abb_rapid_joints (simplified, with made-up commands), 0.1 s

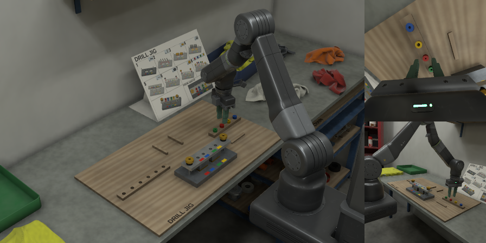R joints 17 51 80 0 48 93, 559 -220 69, 0 0 -100, -94 33 0, 33. Torso joints 481. Base. Camera -458 1136 1163, 56 -62 -55, -74 -68 0
MoveAbsJ [17.0,51.2,80.3,0.1,48.5,92.5], v10, fine, tool0;
g_MoveTo 32.6;
Set_torso [481.0];
Set_base [0.0,0.0,0.0];

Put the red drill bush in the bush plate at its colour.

MoveAbsJ [16.9,51.6,80.4,0.1,47.9,92.6], v20, fine, tool0;
Set_base [0.0,0.1,0.0];
